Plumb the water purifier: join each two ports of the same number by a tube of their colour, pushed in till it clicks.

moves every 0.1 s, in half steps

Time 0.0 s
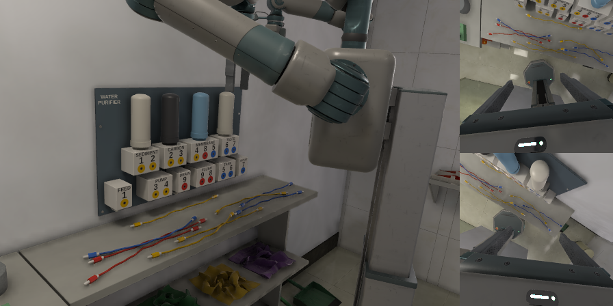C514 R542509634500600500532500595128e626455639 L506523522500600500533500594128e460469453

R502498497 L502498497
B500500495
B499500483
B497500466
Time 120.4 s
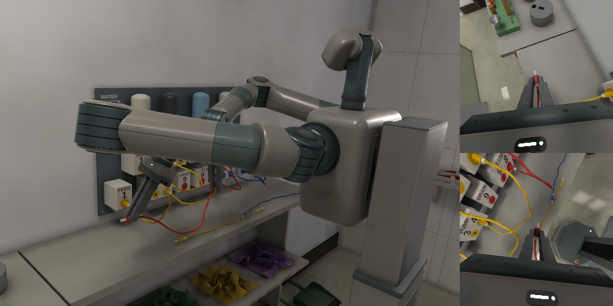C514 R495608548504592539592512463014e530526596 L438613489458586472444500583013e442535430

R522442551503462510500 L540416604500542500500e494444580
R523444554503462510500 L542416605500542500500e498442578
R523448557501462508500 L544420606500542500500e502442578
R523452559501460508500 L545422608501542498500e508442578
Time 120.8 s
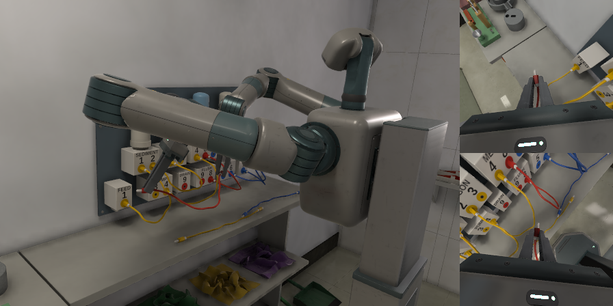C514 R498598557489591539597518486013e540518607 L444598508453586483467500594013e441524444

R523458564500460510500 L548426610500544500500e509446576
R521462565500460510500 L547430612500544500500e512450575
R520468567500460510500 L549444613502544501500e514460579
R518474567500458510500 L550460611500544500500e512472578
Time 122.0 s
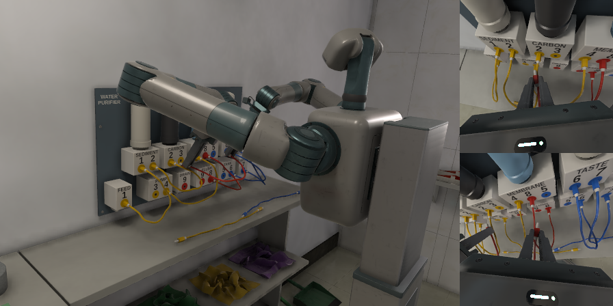C514 R504591593452587512577536553013e592529648 L467598565455587522545501589013e445521486

R492528544495472506500 L526614566503532500500
R489532542495472506500 L525614563503530500500
R477554535496474505500 L521604560503528500500
R464578526498478503500 L514586552501524498500
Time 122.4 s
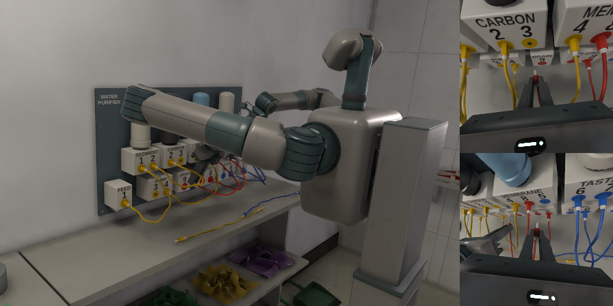C514 R501598601448585500565540565013e603538652 L471618577460587530561501579013e444536495

R448598509e472568501 L503552537501516498500
R442604497500494503500e450568493 L495524521
R447596488e445560490 L493504510
R453582486e451554489 L494498505e498504499
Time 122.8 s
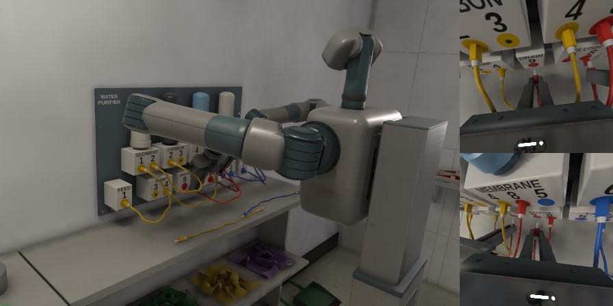C514 R493614602447585496561541568013e597550652 L471625582463587533567500574013e445541497

R465562490 L496498502e504500505
R475542494 Le502494501
R488522496 L500498500
hold
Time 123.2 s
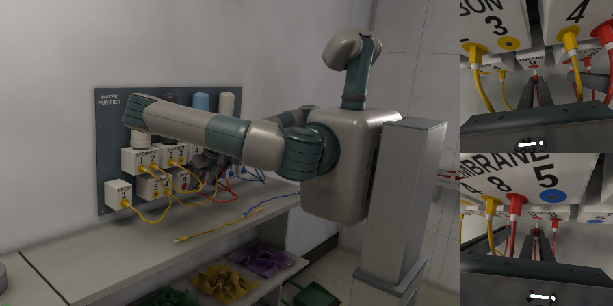C514 R487625601447585497561541568013e592556651 L470625583463587533567500574013e445540497

hold
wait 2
L500498497
R498498496 L498498496
hold
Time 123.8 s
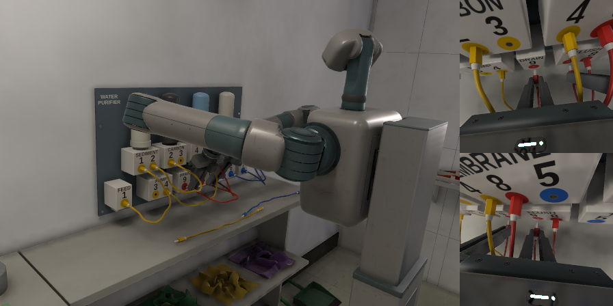C514 R486625601447585497561541568013e591556650 L470625583463587533567500574013e445540497

hold
hold
hold
R499500502500498500500 L498500503500502500500
R494500505 L492500507498504499500
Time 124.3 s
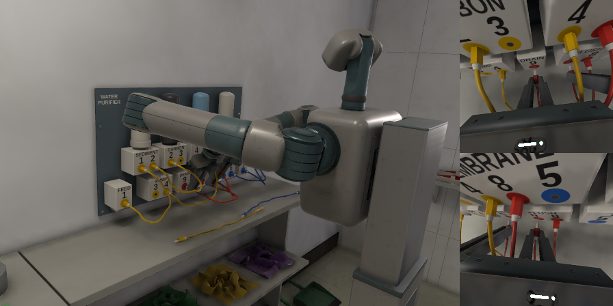C514 R486625600447585497561541568013e591556650 L470625583463587533567500574013e445540497

R490500510498498499500 L488500509
R488500509 L488498509
R487498511500500500500 L488498509
R486498512502500501500 L487498511502500501500
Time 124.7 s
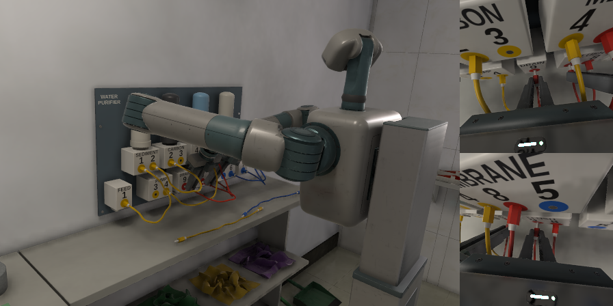C514 R484626602447585495560541569013e590556650 L468625585464587533568500573013e445540497

R486498512 L486498512
R484498515 L484496515503500502500
R485500514503502502500 L484498515
L485498514
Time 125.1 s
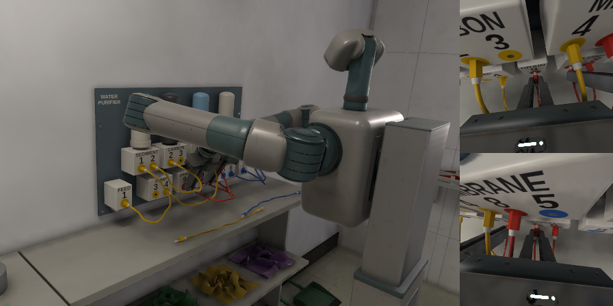C514 R483625604448585496560541569013e590556650 L466625586465588533568500573013e445540497

hold
hold
R483498517 L481498516504500505500
R474498525502502504500 L471498523505500506500
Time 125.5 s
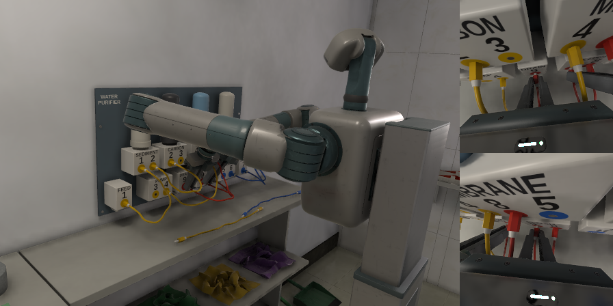C514 R482625604447585496560540569013e589556650 L466625586464588533568500573013e445540497

R469498532505502506500 L463498530507500508500
R464498538507504508500 L457498535
R462498539 L454498536510498510500
R466498537507506508500 L456498532
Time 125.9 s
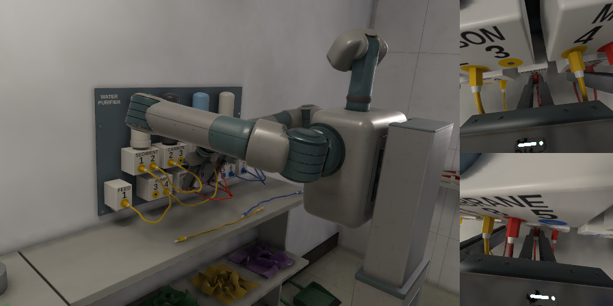C514 R481625605448585495560540569014e588556649 L465625587465588532568500573014e445541498

L459498532
R468498534507504510500 L461498529
R479498522504502508500 L477500518506500505500
R491498508502502504500 L491500506503500502500
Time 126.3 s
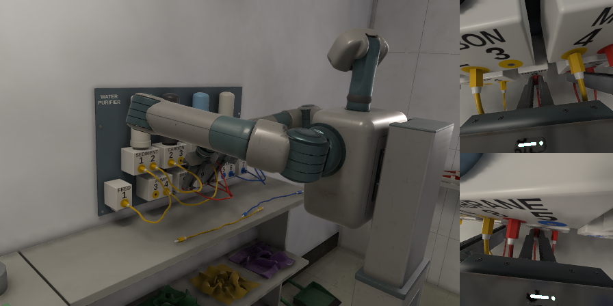C514 R481625605448585496560540569014e588556649 L464625588464587533568501573014e445541498

R501498498500502503500 L501500498502500501500
R506498492499500502500 L508500493501500498500
R506498492 L509500492
hold
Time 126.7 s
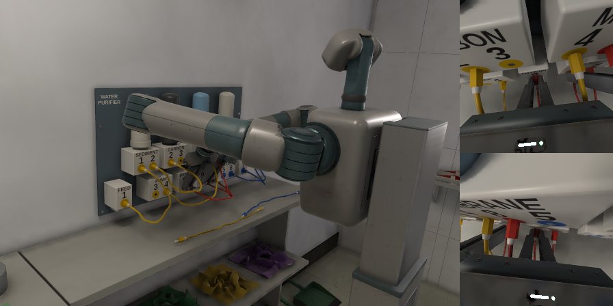C514 R481625605447585495560541569013e589556650 L464625588464587533568500573013e444540497

R505498494500500500500
hold
L508500493
R506500492500500500510 L508500493498500499510
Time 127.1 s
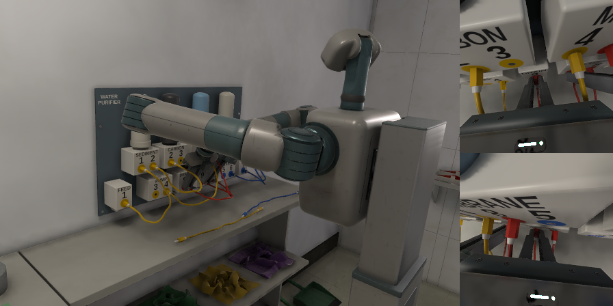C514 R481625605447585495560541569013e590556650 L464625588464587533568500573013e444540497

R505500494498500499507e494492498 L508500493498500499507
R504494498e494490498 L508498493
R512476501500500500500e506484502 L508484493
R527456500 L511474488
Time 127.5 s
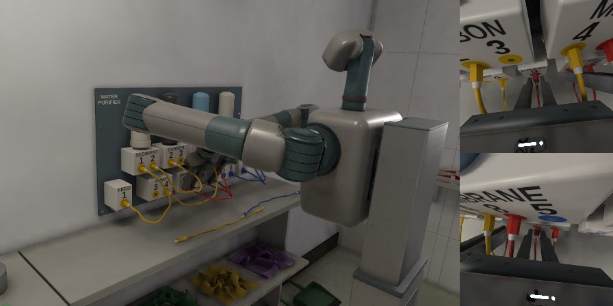C514 R482625604447585495560541569020e590555650 L466625586464587533568500573020e445540497

R544426505 L515462486
R555408506 L516462485
R562392511 L517462483
R566392509501504498500 L517458477500496500500
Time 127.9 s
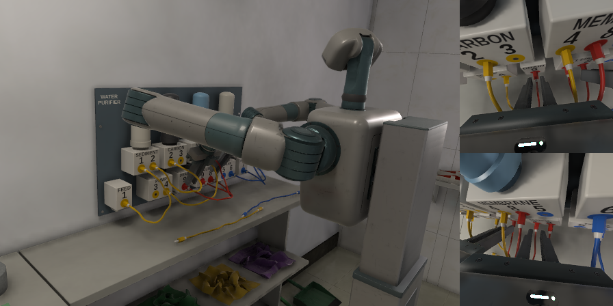C514 R491610606447585495560541569020e599547652 L468618584465587533568500573020e445536496

R568416502505516496500e540440502 L527446460500484500500
R566448494506528495500 L537432440500472500500
R561486488510538493500 L542426426500464500500e518438506
R553512482510542493500 L541432421500458500500e520442510
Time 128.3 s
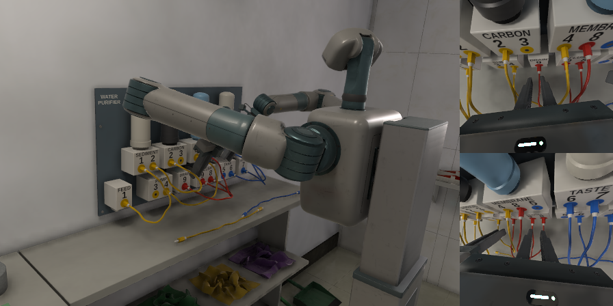C514 R502599606449586506570538561020e605538653 L474608576460587528557499582020e446528495

R547528480510542493500 L538440421499456502500
R546534482509542492500 L535450422499456502500
R549536481510544490500 L531458424499456502500
R551536481508544489500 L527468423498456499500
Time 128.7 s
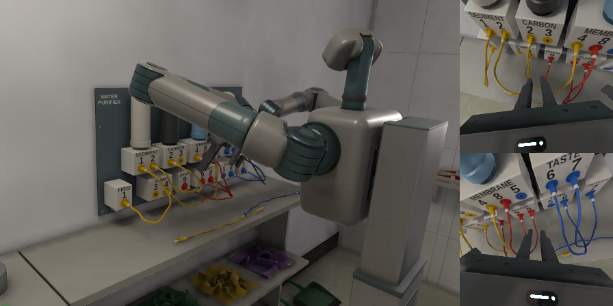C514 R510604604456587521584532545020e595537650 L480599564454587519537499593020e449519497

R553536482508544489500 L524478423498456499500
R553538482508542489479 L520486423500456500500
R555538483508542489500e429512475 L517498426499456502500e510482507
R556542481505542489500e433514473 L514506426499456502500e514472505
